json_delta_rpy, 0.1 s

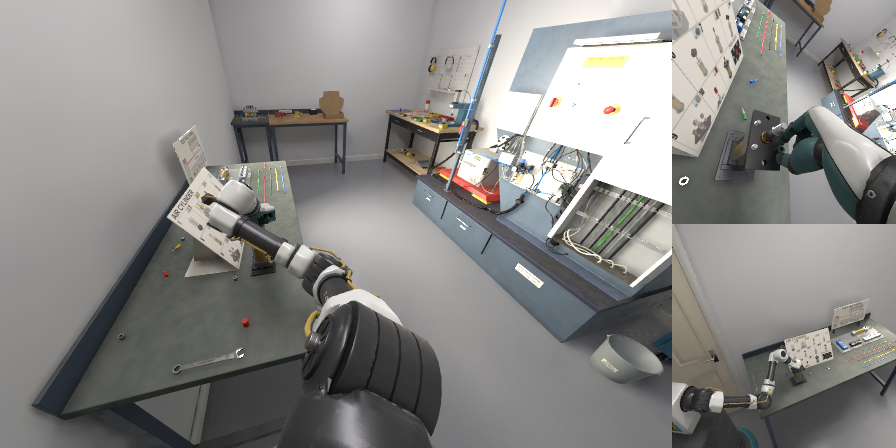R 435 -626 1039, 0 -3 -100, 17 -98 3, 0, tips 10 36 125, 20 56 126, 7 44 69, -10 42 61, -21 41 56. Base. Head -74 35. Camera 22 -91 1510, 21 -79 -58, -96 -27 1

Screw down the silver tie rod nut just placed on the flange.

{}
